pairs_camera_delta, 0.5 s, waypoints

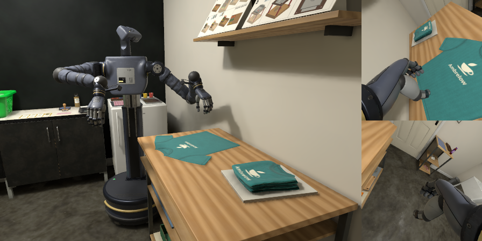R -408 14 1186, 0 97 26, 4 26 -97, 50, tips 15 14 125, 21 79 125, 4 80 125, -12 80 122, -28 82 109. L 128 -59 1407, 0 97 26, -54 -21 81, 50, tips 15 -14 125, 21 -80 125, 4 -80 125, -12 -80 122, -28 -82 109. Base. Camera 1300, -1 -97 -26

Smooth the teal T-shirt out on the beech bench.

R: position x=+6 y=+0 z=+0 rotation rx=+0.1 ry=-0.5 rz=-0.1 thumb thumb_x=+0 thumb_y=+0 thumb_z=+0 index index_x=+0 index_y=+0 index_z=+0 middle middle_x=+0 middle_y=+0 middle_z=+0 ring ring_x=+0 ring_y=+0 ring_z=+0 little little_x=+0 little_y=+1 little_z=+0 | L: position x=-35 y=+9 z=-30 rotation rx=+0.3 ry=+4.5 rz=+1.0 thumb thumb_x=+0 thumb_y=+0 thumb_z=+0 index index_x=+0 index_y=+0 index_z=+0 ring ring_x=+0 ring_y=+0 ring_z=+0 little little_x=+0 little_y=-1 little_z=+0 | base forward=+10 left=+0 turn_left=+4.6
